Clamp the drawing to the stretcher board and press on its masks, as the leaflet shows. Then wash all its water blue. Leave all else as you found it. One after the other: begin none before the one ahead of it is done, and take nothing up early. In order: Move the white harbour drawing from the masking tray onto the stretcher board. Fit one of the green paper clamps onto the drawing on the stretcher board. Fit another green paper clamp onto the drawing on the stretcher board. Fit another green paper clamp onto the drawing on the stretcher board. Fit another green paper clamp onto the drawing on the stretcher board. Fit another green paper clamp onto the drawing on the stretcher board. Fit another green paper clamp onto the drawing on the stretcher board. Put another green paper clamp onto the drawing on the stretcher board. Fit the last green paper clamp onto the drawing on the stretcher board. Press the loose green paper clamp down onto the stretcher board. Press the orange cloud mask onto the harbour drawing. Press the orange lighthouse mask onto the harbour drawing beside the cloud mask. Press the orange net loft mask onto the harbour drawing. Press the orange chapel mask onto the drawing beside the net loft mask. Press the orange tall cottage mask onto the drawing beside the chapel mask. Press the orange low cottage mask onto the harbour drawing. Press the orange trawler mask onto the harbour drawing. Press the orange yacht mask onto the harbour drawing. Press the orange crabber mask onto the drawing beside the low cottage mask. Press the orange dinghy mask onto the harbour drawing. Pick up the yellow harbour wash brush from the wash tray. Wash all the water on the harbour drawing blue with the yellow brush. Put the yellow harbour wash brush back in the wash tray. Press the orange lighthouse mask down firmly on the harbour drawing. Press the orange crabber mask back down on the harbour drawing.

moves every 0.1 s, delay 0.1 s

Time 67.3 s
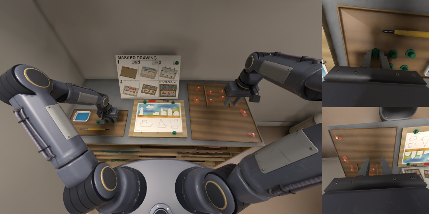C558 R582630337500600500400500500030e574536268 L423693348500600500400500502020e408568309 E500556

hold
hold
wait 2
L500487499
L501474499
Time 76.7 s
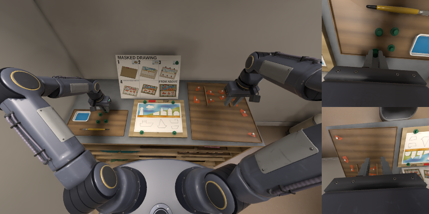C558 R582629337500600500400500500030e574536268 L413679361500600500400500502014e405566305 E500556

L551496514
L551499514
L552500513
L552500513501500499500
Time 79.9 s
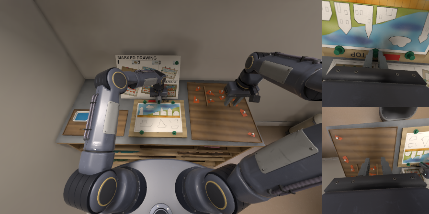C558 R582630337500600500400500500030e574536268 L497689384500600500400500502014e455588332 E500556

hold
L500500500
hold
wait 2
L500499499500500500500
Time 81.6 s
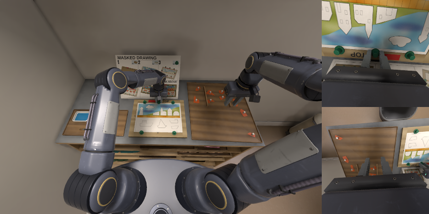C558 R582630337500600500400500500030e574535267 L497689384500600500400500503024e455588332 E500556

L499498499
L500490499
L499480499
L489473495
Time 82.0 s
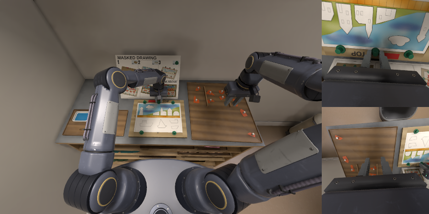C558 R582630337500600500400500500030e574536267 L497685384500600500400500502022e455585331 E500556

L477473490
L463482485
L455496481
L450503479
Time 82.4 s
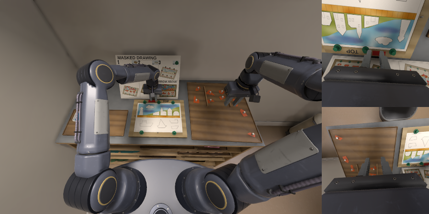C558 R582630337500600500400500500030e574536267 L485678380500600500400500502022e447577328 E500556

L450503479
L450502478
L450503478e466490485
L449503478e466491484
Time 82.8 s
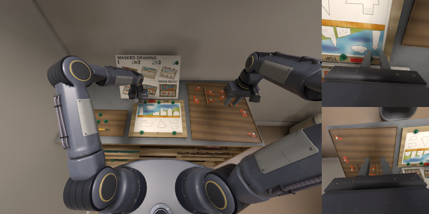C558 R582630337500600500400500500030e574536267 L464679371500600500400500503022e434570322 E500556

L450503479e469492483
L451503479e472493482
L451503479e473494481
L451502479e474495481
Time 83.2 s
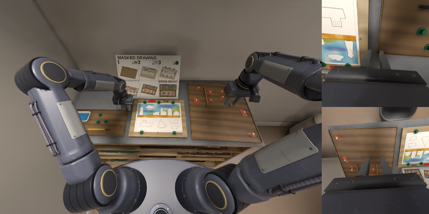C558 R582630337500600500400500500030e574536267 L441681361500600500400500503022e417565312 E500556

L450503478e474496480
L452503479e475497480
L452503479
L458502482
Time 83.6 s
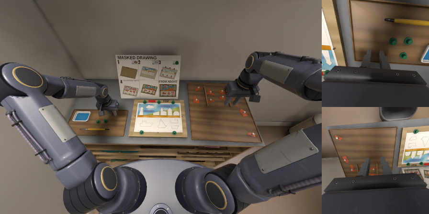C558 R582630337500600500400500500030e574536268 L419682352500600500400500503022e406564303 E500556

L468501486
L482500492
L494500496
hold
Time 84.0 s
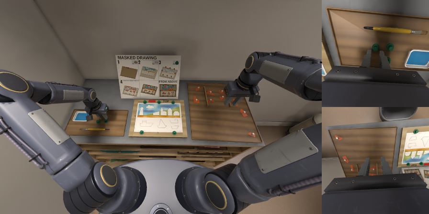C558 R582630337500600500400500500030e574536268 L410683348500600500400500503022e402564299 E500556

L500499499
L500500500
L500510499
L500520499
L500522499
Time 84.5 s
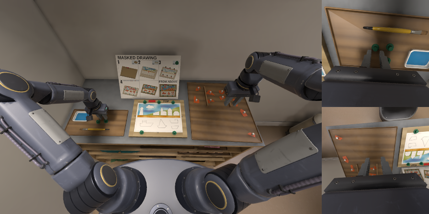C558 R582630337500600500400500500030e574536268 L410685348500600500400500503022e402564300 E500556

L500518499
L501510499
hold
hold
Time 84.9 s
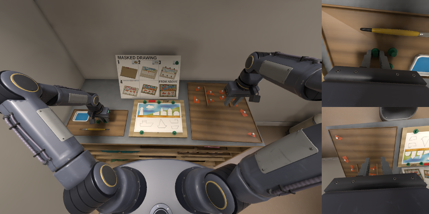C558 R582630337500600500400500500030e574536267 L410692348500600500400500502022e402569304 E500556

L500499499501500500478
hold
hold
hold
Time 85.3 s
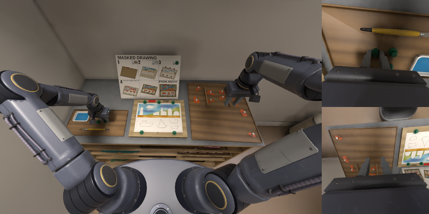C558 R582630337500600500400500500030e574536268 L410692348500600501400500502022e402569304 E500556

hold
hold
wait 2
L500486499
L501473499
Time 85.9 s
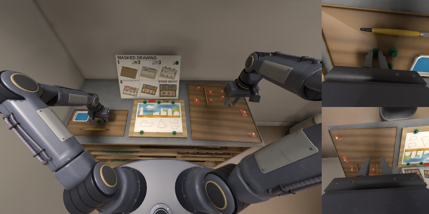C558 R582630337500600500400500500030e574536268 L410692348500600501400500502014e402569304 E500556

L505464498
L513464496
L528473492
L542487489
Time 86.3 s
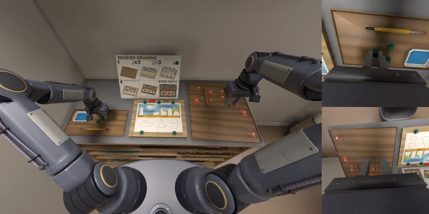C558 R582630337500600500400500500030e574536268 L413679348500600501400500502014e404560297 E500556

L549496488e518492506
L551499487e519494509
L552500486e522495511
L552501485e525496513
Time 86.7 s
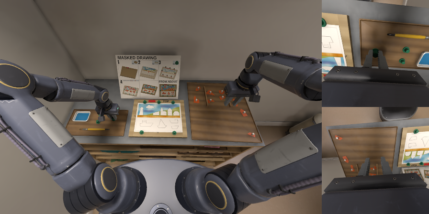C558 R582630337500600500400500500030e574536268 L432676343500600501400500502014e412555298 E500556

L551501486
L552501486
L551500487
L551501486
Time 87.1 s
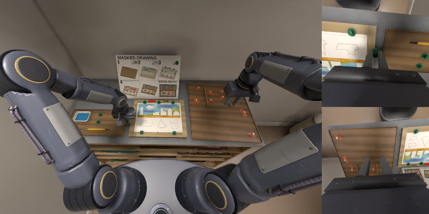C558 R582630337500600500400500500030e574536268 L454676337500600501400500502014e424553304 E500556

L551501486
L551501486
L552500486e534504510
L550500487
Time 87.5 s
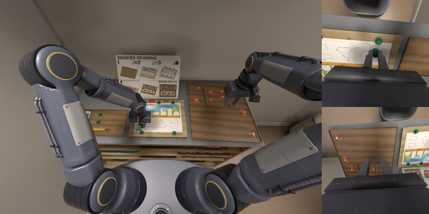C558 R582630337500600500400500500030e574536268 L479677331500600501400500502014e443553310 E500556

L542500489
L533500491
L518500494
hold
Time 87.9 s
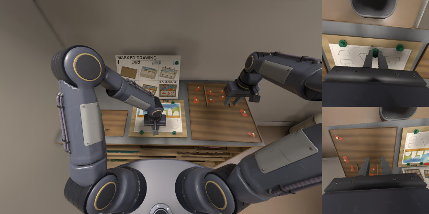C558 R582630337500600500400500500030e574536268 L494677327500600501400500502014e452554311 E500556

hold
hold
hold
hold
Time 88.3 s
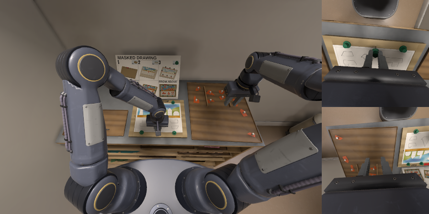C558 R582630337500600500400500500030e574536268 L496677327500600501400500502014e453555311 E500556

L499500500
hold
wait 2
L498509499
L498519499
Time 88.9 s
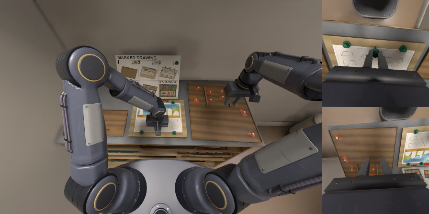C558 R582630337500600500400500500030e574536268 L496678327500600501400500502014e453555311 E500556

L499520499
L500515500500500500500
L500511499
L499510499
